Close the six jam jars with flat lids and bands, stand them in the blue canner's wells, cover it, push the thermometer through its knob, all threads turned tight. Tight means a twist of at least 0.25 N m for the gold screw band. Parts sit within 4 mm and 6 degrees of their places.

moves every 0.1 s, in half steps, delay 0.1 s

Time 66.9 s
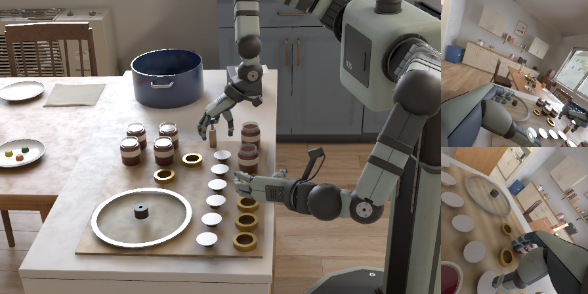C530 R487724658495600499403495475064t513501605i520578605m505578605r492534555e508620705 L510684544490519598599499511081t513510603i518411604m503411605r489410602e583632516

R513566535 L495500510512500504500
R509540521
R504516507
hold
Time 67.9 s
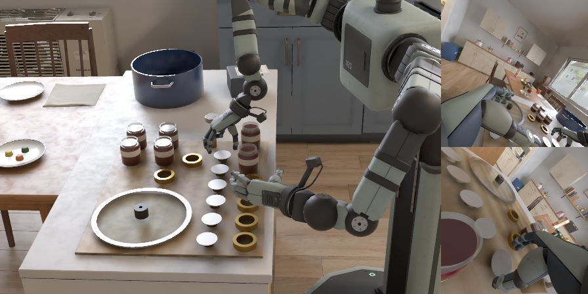C530 R488734663494600499403494475064t513501605i520578605m505578605r492534556e506629708 L509684545489514598599500511081t513510603i518411604m503411605r489410602e583635516

R502498503 L503496505
hold
hold
hold
R503514501t500501500i500498500m500498500
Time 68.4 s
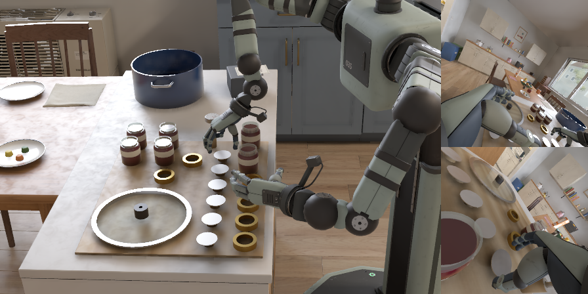C530 R488734663494600499403494475064t513501605i520578605m505578605r492534556e506628708 L510684545489514598599500511081t513510603i518411604m503411605r489410602e583635516

R503528501t500504500i500494500m500495500
R503528501
R501518502t500504500i500494500m500495500
R501508502t500504500i500495500m500495500 L504498502
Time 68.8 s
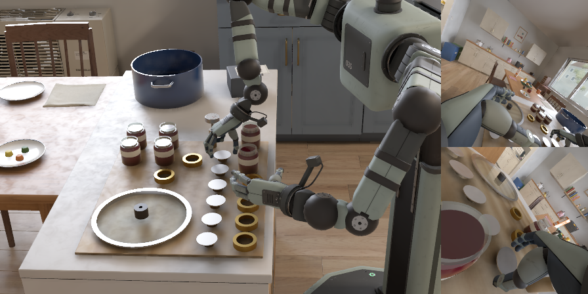C530 R488739663494600499403494476056t513504605i520573605m505573605r492534556e505633707 L510684545489514598599500511081t513510603i518411604m503411605r489410602e583635516

Rt500504500
Rt500504500
Rt500502500i500499500r500500499
Ri500499500m500499500
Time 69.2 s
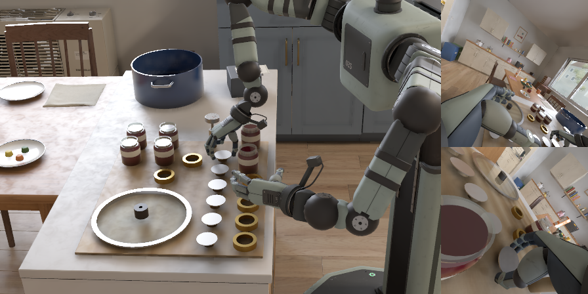C530 R488740663494600499403494475048t513508605i520569605m505569605r492534556e505633707 L510684545489514598599500511081t513510603i518411604m503411605r489410602e583635516

R501498502t500501500m500498500r500500498
R501490502i500498500
R504476502498498501500
R509456506498492501500t500502500i500498500e516466528
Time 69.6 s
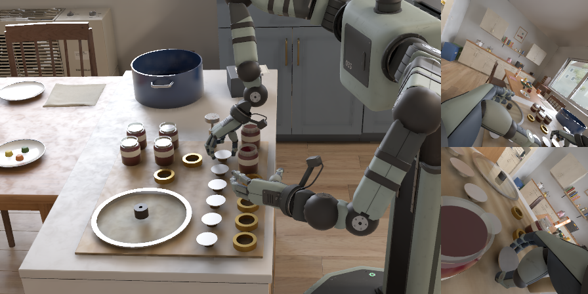C530 R488738663494600499403494475047t513508605i520568605m505568605r492534554e506631708 L510684545489514598599500511081t513510603i518411604m503411605r489410602e583635516

R514440515500482500500e529452553
R527432528502464499500e549438576
R539432539502446499500e572444604
R551442546500432500500
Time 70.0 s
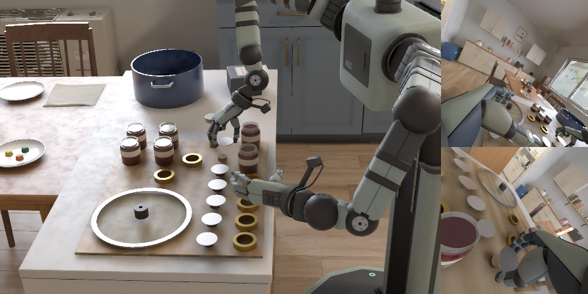C530 R492726666495600498410494458047t513508605i520567605m505568605r492534553e516620723 L510684545489514598599500511081t513510603i518411604m503411605r489410602e583635516

R559454550499420498500
R563470550499414498500
R559486547500418500500
R549500542500432500500
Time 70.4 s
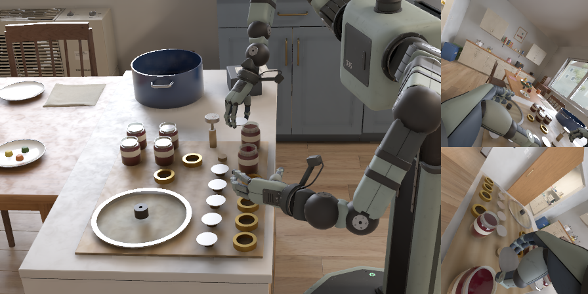C530 R504717676497600494447493416047t513508605i520567605m505568605r492534553e534616742 L510684546489514598599500511081t513510603i518411604m503411605r489410602e583635516

R531508530500454500500
R515510516502476499500
R508508509
hold
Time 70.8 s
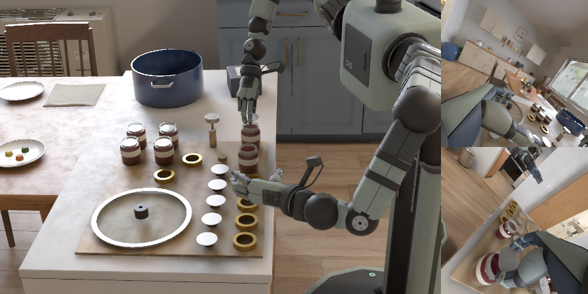C530 R510719681498600494473493404047t513508605i520567605m505568605r492534553e536615742 L510684545489514598599500511081t513510603i518411604m503411605r489410602e583635516

hold
hold
hold
R500504500
R499510498503500501500
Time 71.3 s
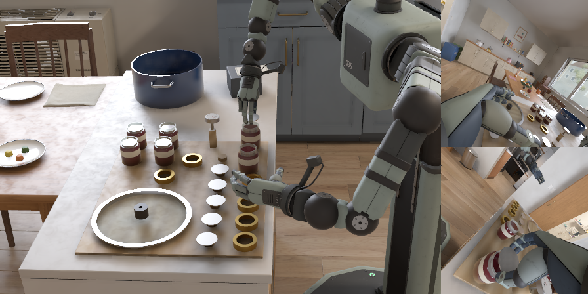C530 R510719681499600494473494404047t513508605i520567605m505568605r492534553e535615742 L510684545489514598599500511081t513510603i518411604m503411605r489410602e583635516

R501516497504500500500
R501522497503500498500
R502520499502500499500
R501514502
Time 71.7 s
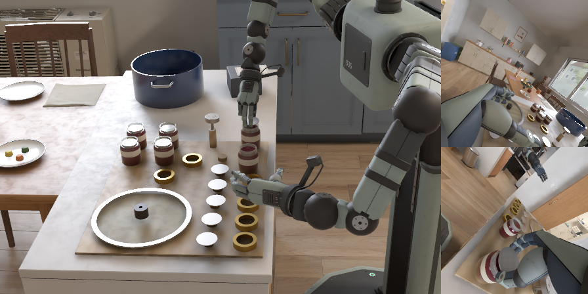C530 R510723680500600496473496404047t513508605i520567605m505568605r492534553e532618742 L510684545489514598599500511081t513510603i518411604m503411605r489410602e583635516

hold
hold
hold
Rt500501500
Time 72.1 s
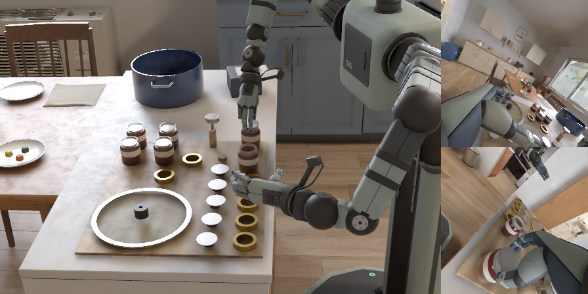C530 R510724680499600496473496404047t513508605i520567605m505568605r492534553e532619742 L510684545489514598599500511081t513510603i518411604m503411605r489410602e583635516

R501502502t501500500i500501500m500500501
Rt500499500m500501500
Ri500501500m500501500
Rt500499500i500501500m500502499
Rt500498500i500502500
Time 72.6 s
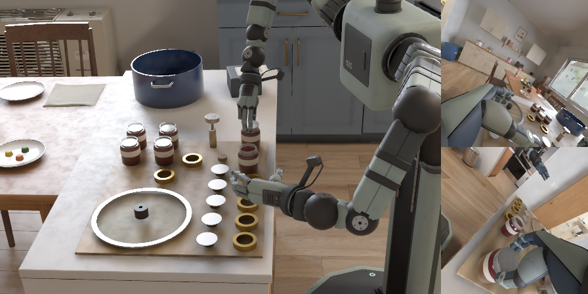C530 R510724680499600496473496404049t513507605i520568605m505569606r492534553e532619742 L510684545489514598599500511081t513510603i518411604m503411605r489410602e583635516

Rt500495500i500505500m500505500
Rt500492500i500509500m500508500r500500501
Rt500494500
Rt500497500r500500502
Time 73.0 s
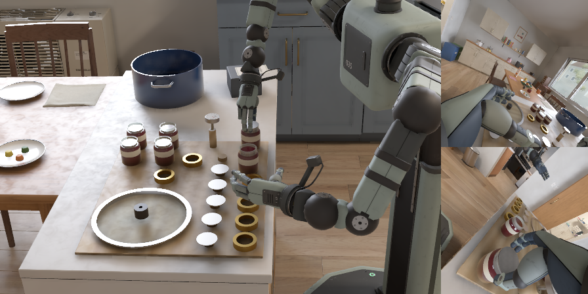C530 R510724680499600496473496404061t513502605i520575605m505575605r492534554e532619742 L510684545489514598599500511081t513510603i518411604m503411605r489410602e583635516

hold
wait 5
R503496501
R503490501
R501482497
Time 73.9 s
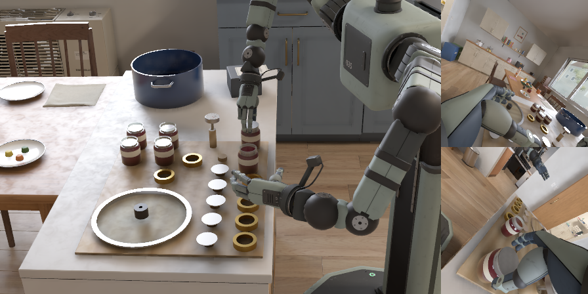C530 R510724680499600496473496404065t513500605i520578605m505578605r492534555e532619742 L510684545489514598599500511081t513510603i518411604m503411605r489410602e583635516

R495474489500502500500
R484472472500508500500
R470476450498514501500
R457490430498520501500
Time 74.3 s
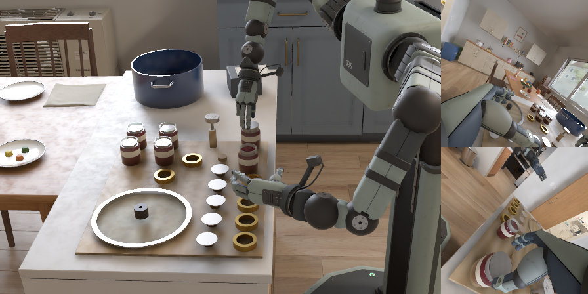C530 R507719676499600496469496405065t513500605i520578605m505578605r492534555e530615739 L510684545489514598599500511081t513510603i518411604m503411605r489410602e583635516

R447508415498524501500
R442526406498526501500
R443542404497526502500
R450550411497522502500
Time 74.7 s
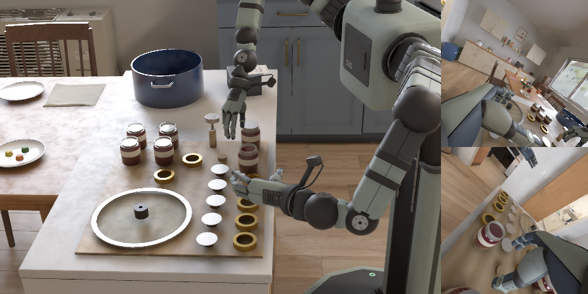C530 R496722658498600496453496412065t513500605i520578605m505578605r492534555e514620722 L510684545489514598599500511081t513510603i518411604m503411605r489410602e583635516

R459552426498518504500
R471544447499514503500
R483530470498510501500
R492516488
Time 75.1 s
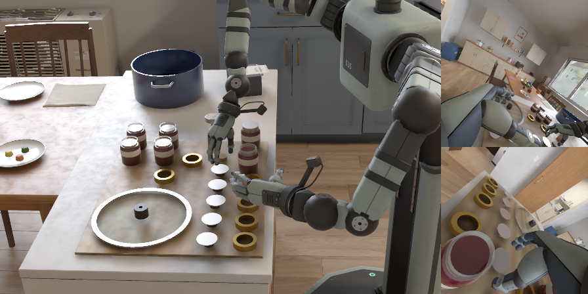C530 R488732643497600496443495418065t513500605i520578605m505578605r492534555e506629707 L510684545489514598599500511081t513510603i518411604m503411605r489410602e583635516

R499506498
hold
hold
hold
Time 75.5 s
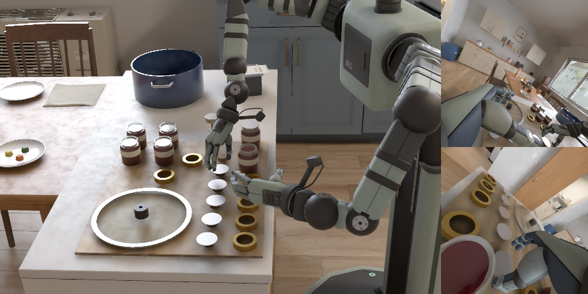C530 R487734642496600495442494419065t513500605i520578605m505578605r492534555e506629707 L510684545489514598599500511081t513510603i518411604m503411605r489410602e583635516

hold
hold
R500500504
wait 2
R502498503
hold
R502502503t500501500i500498500m500498500
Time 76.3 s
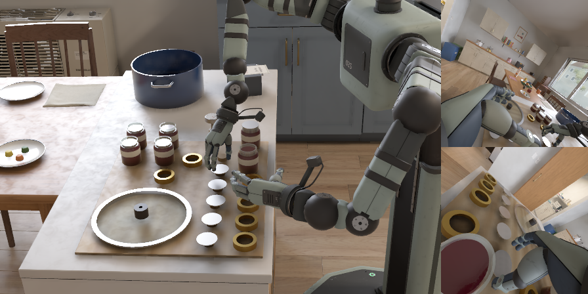C530 R487734643497600495442494419065t513500605i520578605m505578605r492534555e506629707 L510684545489514598599500511081t513510603i518411604m503411605r489410602e583635516

R501514502t500504500i500495500m500495500
R501528502t500508500i500495500
R501528502t500504500i500495500m500495500
R502520503t499504500i500495500m500495500
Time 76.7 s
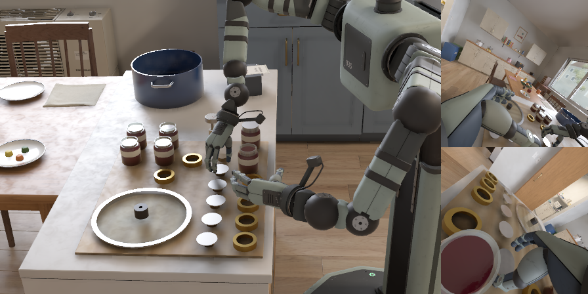C530 R487738643497600495442494419056t513505605i520573605m505574605r492534555e505633706 L510684545489514598599500511081t513510603i518411604m503411605r489410602e583635516

R502508503t499504500
hold
Rt500501500
Ri500498500m500498500r500500499
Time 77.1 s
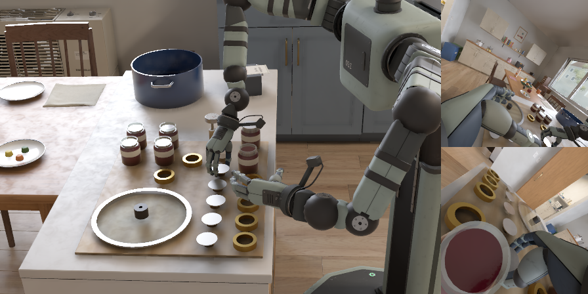C530 R487740643497600495442494419048t512509605i520569605m505570605r492534555e505634706 L510684545489514598599500511081t513510603i518411604m503411605r489410602e583635516

Rt500501500r500500498
Ri500499500
R501492502i500499500
R499484503
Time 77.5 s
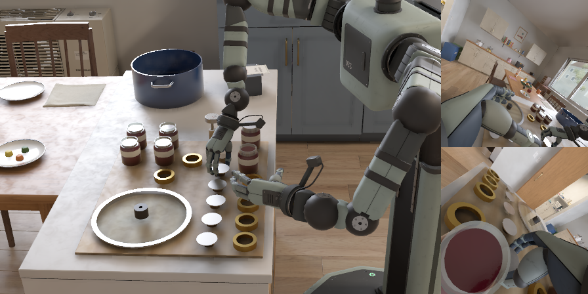C530 R487739643496600495442494419047t512508605i520568605m505568605r492534554e505634706 L510684545489514598599500511081t513510603i518411604m503411605r489410602e583635516

R493472507500504500500m500498500
R481462515500506500500i500499500
R458454532500514500500
R433450548500522500500t500502500
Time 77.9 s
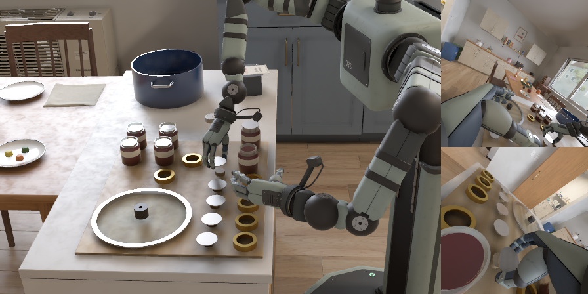C530 R482732646496600495438494422047t512508605i520567605m505568605r492534554e507628709 L510684545489514598599500511081t513510603i518411604m503411605r489410602e583635516

R415448560500526500500i500499500e521470536
R406450565500528500500
R400454570500532500500
R398458571500532500500
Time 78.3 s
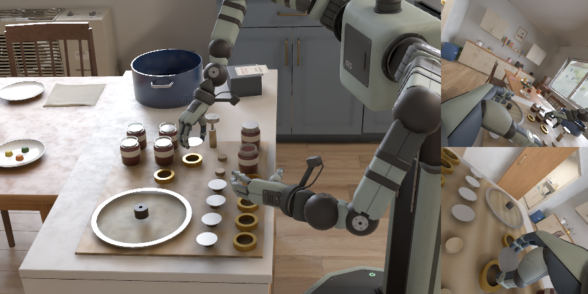C530 R463722659496600496423494436046t512508605i520567605m505568605r492534554e511622716 L510684545489514598599500511081t513510603i518411604m503411605r489410602e583635516

R397470573501532502500
R396480574501534502500
R395490573500534500500
R395492570498532501500
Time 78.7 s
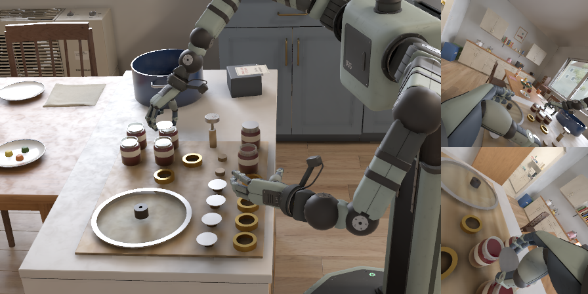C530 R440717674495600497410494457046t512508605i520567605m505568605r492534554e510623715 L510684545489514598599500511081t513510603i518411604m503411605r489410602e583635516

R406498565501530502500
R422502555501526502500
R449506535501516502500
R474508519501508502500
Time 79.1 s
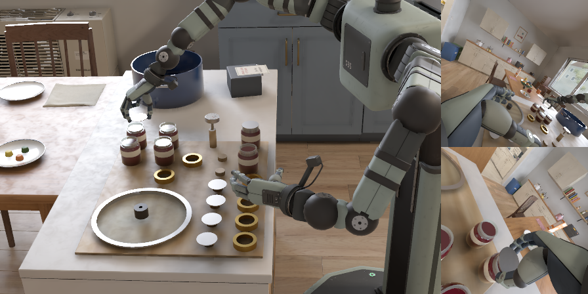C530 R423718686495600498404494474046t512508605i520567605m505568605r492534554e506631710 L510684545489514598599500511081t513510603i518411604m503411605r489410602e583635516

R493506507
hold
hold
hold
R501498502
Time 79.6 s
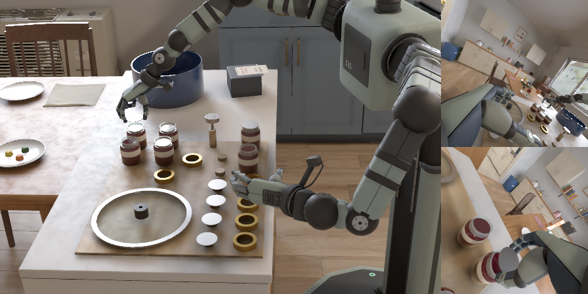C530 R422719687494600499403494475046t512508605i520567605m505568605r492534554e506632710 L510684545489514598599500511081t513510603i518411604m503411605r489410602e583635516

hold
hold
R503504501
R501510502499500498500
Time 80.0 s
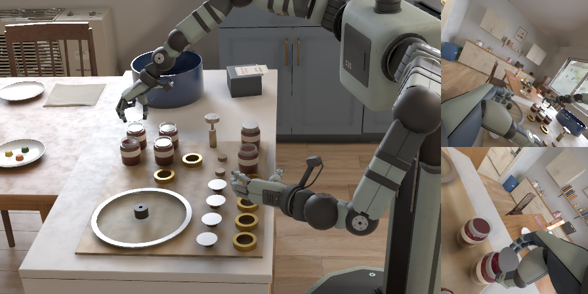C530 R422719687494600499403494475046t512508605i520567605m505568605r492534554e506633710 L510684545489514598599500511081t513510603i518411604m503411605r489410602e583635516

R500518500498500497500
R500522500498500497500
R500520500
R500512500
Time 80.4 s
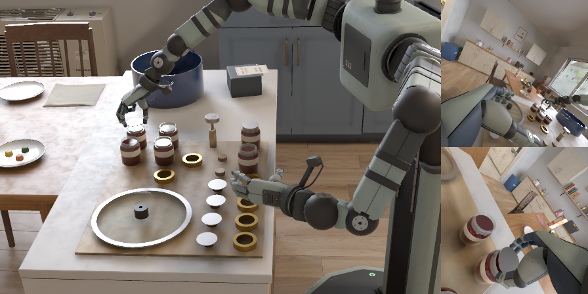C530 R422724687496600498403496475047t512508605i520567605m505568605r492534554e505636708 L510684545489514598599500511081t513510603i518411604m503411605r489410602e583635516

R503506501
hold
hold
hold
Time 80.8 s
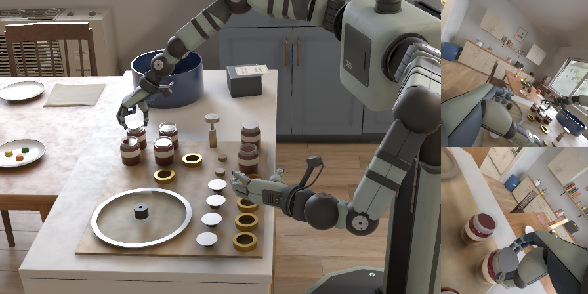C530 R422725687496600498403496475047t512508605i520567605m505567605r492534554e505637708 L510684545489514598599500511081t513510603i518411604m503411605r489410602e583635516

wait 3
R503498501
hold
hold
Rt500502500
Rt500501500m500499500
Rt500499500i500501500m500501500
hold
Rt500499500i500502500m500502500
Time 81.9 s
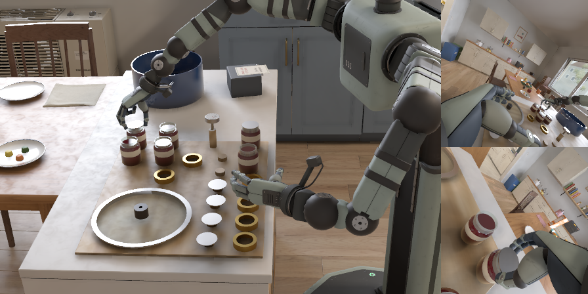C530 R422724686496600498403496475048t512507605i520567605m505568606r492534554e505637708 L510684545489514598599500511081t513510603i518411604m503411605r489410602e583635516

Rt500498500i500502500
Rt500497500i500504500m500503500
Rt500493500i500509500m500508500r500500501
Ri500509500m500509500
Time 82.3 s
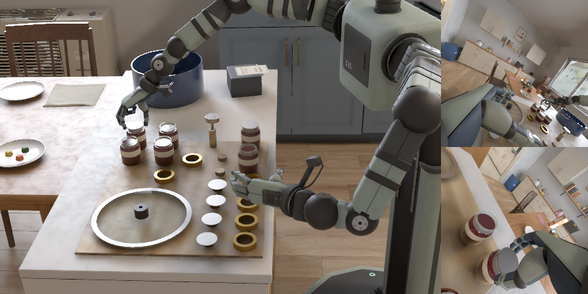C530 R422724686496600498403496475053t512505605i520570605m505570606r492534554e505637708 L510684545489514598599500511081t513510603i518411604m503411605r489410602e583635516

hold
Rt500499500r500500501
hold
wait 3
R503492501
